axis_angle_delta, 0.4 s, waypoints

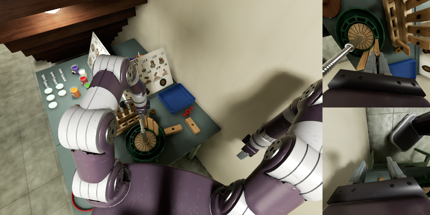R 339 -342 216, 0 0 -100, -78 63 0, 60. L 444 202 229, 0 0 -100, 97 24 0, 11. Base. Camera 13 13 973, 56 11 -82, 19 -98 0

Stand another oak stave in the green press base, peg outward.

right position: 0.0 0.0 0.0
left position: 0.0 0.1 -2.8; rotation: -0.59 -0.81 -0.02 0.6; gripper: 0.0
base: 0.0 0.0 0.0
